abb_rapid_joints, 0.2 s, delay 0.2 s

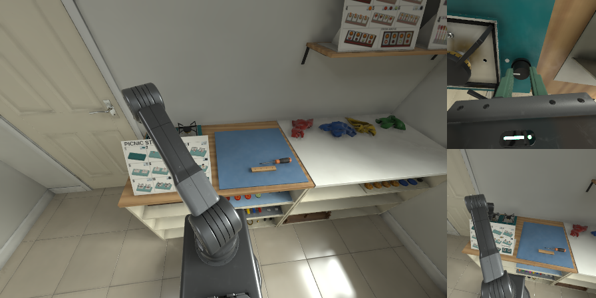R joints -32 66 50 15 61 -81, 650 351 87, -6 22 -97, -96 -28 -1, 27. Torso joints 536. Base. Head -6 46. Camera -87 -7 759, 69 -8 -72, -11 -99 0
MoveAbsJ [-31.9,65.6,49.6,14.5,61.5,-80.8], vmax, fine, tool0;
g_MoveTo 27.2;
Set_torso [535.8];
Set_base [0.0,0.0,0.0];
Set_head [-6.2,45.9];

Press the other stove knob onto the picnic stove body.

MoveAbsJ [-31.9,66.3,49.7,14.6,60.7,-81.1], vmax, fine, tool0;
g_MoveTo 0.0;
Set_base [0.0,0.2,0.0];
